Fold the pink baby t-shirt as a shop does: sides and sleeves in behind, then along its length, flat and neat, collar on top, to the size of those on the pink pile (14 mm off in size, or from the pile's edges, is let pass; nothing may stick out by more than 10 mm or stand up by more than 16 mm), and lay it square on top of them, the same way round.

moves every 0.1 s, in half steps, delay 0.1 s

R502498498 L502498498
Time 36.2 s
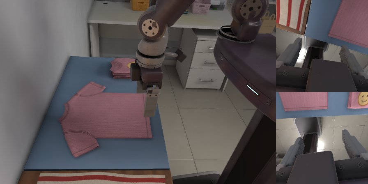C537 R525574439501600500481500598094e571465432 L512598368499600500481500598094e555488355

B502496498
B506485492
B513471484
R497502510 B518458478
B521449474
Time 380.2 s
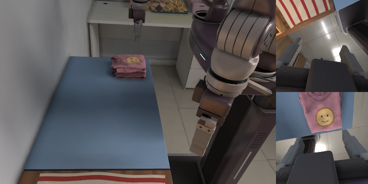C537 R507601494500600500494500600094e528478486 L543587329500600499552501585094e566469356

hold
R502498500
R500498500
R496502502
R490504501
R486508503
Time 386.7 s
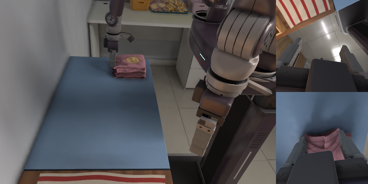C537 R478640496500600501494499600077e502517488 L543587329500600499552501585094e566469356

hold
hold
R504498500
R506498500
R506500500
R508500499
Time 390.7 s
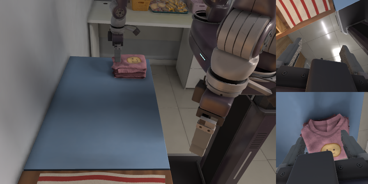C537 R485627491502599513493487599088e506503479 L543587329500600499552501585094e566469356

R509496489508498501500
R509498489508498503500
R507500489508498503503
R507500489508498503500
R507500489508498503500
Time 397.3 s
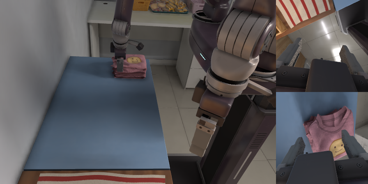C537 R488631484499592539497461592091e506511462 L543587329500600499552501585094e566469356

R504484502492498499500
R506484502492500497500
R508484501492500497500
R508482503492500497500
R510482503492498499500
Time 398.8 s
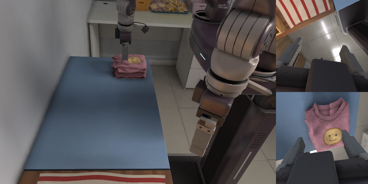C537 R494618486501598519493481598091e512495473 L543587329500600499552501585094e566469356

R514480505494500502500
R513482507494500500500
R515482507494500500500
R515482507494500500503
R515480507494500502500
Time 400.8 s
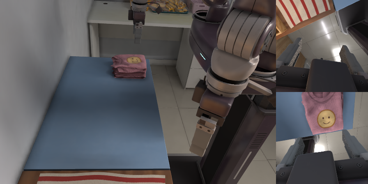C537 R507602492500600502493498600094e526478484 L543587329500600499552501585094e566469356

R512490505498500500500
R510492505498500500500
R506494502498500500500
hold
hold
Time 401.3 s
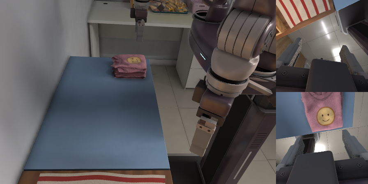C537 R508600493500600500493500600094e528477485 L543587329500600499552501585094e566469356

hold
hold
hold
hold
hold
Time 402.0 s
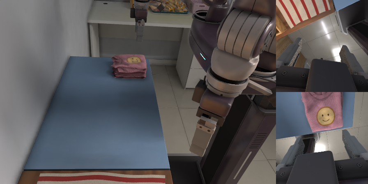C537 R508601493500600500493500600094e528477485 L543587329500600499552501585094e566469356

done
